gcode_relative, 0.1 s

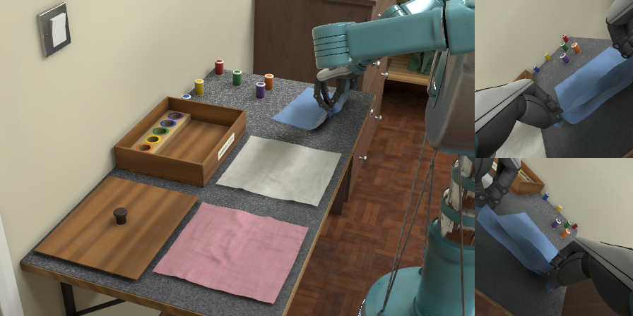R 390 -229 70, -1 0 -100, 100 0 -1, 0, tips 16 41 125, 21 54 124, 5 49 126. L 406 -47 83, 0 0 -100, -100 0 0, 0, tips 14 -42 124, 23 -51 126, 5 -49 125. Base. Camera 101 1450 845, 30 -79 -53, -93 -36 1

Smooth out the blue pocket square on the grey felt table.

T1 G91 G1 X3.2 Y-1.1 Z0.3
T2 G91 G1 X3.0 Y0.0 Z0.0 A0.0 B0.0 C0.0 S0.3
